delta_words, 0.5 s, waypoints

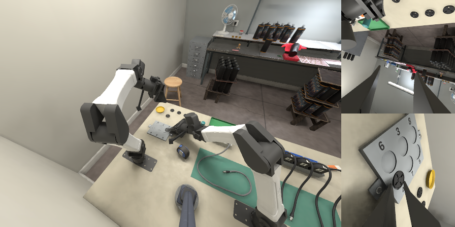R -3 618 417, -61 57 55, -44 -82 37, 18. L -43 416 494, 80 54 24, -36 13 92, 55. Camera 1445, 0 74 68, 100 0 0

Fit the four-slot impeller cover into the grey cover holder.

R left 13 up 1 away 20 tipaway 1 tipleft 1 L right 0 tipaway 0
